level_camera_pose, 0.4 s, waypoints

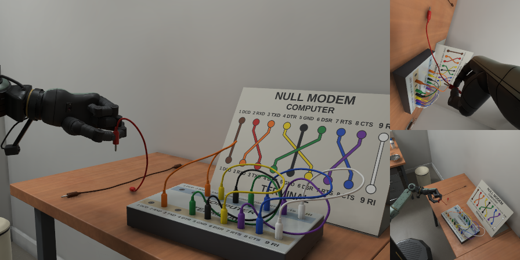R -153 141 763, 83 27 -48, 51 -3 86, 0, tips 23 44 129, 25 67 131, 8 55 75, -14 52 67. Base. Camera 326, 0 17 99, 100 0 0
R462535441583527452551497586000t500500500i500500500m500500500r500500500 B500500500

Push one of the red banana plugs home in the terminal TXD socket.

R482545428584527452551496586000t503517489i503485491m500499501r500500501
